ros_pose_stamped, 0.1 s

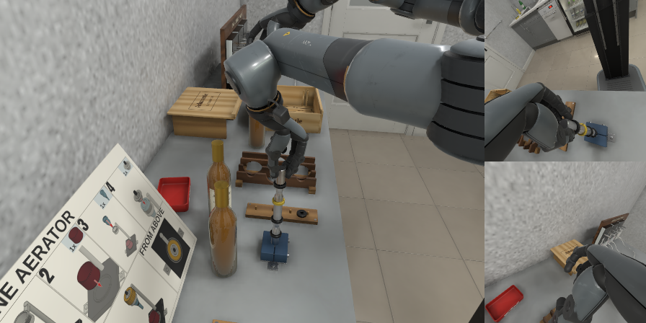R 540 -369 381, 39 15 -91, 36 -93 0, 28, tips 17 16 108, 27 77 109, 6 44 75, -13 40 67. L 501 -115 232, 15 10 -98, 82 54 18, 11, tips 16 -33 123, 25 -61 125, 6 -60 124, -13 -41 61. Camera 586 443 616, -1 -84 -54, -100 1 1
right_pose: {position: {x: 0.5397, y: -0.3694, z: 0.3814}, orientation: {x: -0.961, y: -0.176, z: -0.209, w: 0.039}}
right_gripper: {position: 0.0278}
right_thumb: {thumb_x: 0.0171, thumb_y: 0.0160, thumb_z: 0.1079}
right_index: {index_x: 0.0267, index_y: 0.0767, index_z: 0.1088}
right_middle: {middle_x: 0.0056, middle_y: 0.0441, middle_z: 0.0750}
right_ring: {ring_x: -0.0131, ring_y: 0.0400, ring_z: 0.0668}
left_pose: {position: {x: 0.5006, y: -0.1154, z: 0.2324}, orientation: {x: 0.474, y: 0.876, z: 0.082, w: 0.043}}
left_gripper: {position: 0.0108}
left_thumb: {thumb_x: 0.0159, thumb_y: -0.0331, thumb_z: 0.1232}
left_index: {index_x: 0.0248, index_y: -0.0614, index_z: 0.1247}
left_middle: {middle_x: 0.0056, middle_y: -0.0595, middle_z: 0.1237}
left_ring: {ring_x: -0.0133, ring_y: -0.0406, ring_z: 0.0606}

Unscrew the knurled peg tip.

right_pose: {position: {x: 0.5395, y: -0.3701, z: 0.3812}, orientation: {x: -0.961, y: -0.176, z: -0.209, w: 0.039}}
right_gripper: {position: 0.0281}
right_thumb: {thumb_x: 0.0172, thumb_y: 0.0160, thumb_z: 0.1078}
right_index: {index_x: 0.0262, index_y: 0.0764, index_z: 0.1090}
right_middle: {middle_x: 0.0056, middle_y: 0.0441, middle_z: 0.0754}
right_ring: {ring_x: -0.0131, ring_y: 0.0400, ring_z: 0.0669}
left_pose: {position: {x: 0.4995, y: -0.1158, z: 0.2322}, orientation: {x: 0.260, y: 0.961, z: 0.086, w: 0.023}}
left_gripper: {position: 0.0000}
left_thumb: {thumb_x: 0.0189, thumb_y: -0.0501, thumb_z: 0.1172}
left_index: {index_x: 0.0238, index_y: -0.0515, index_z: 0.1217}
left_middle: {middle_x: 0.0056, middle_y: -0.0546, middle_z: 0.1218}
left_ring: {ring_x: -0.0132, ring_y: -0.0406, ring_z: 0.0585}
